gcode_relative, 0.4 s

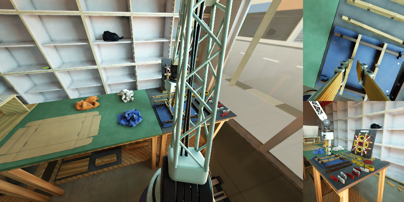R 360 -484 82, 0 -1 -100, -40 -91 1, 24. Base. Camera 37 146 651, 52 -60 -61, -75 -66 0

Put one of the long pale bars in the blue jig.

G91 G1 X19.9 Y-30.1 Z0.6 A0.2 B0.1 C16.7 S23.9
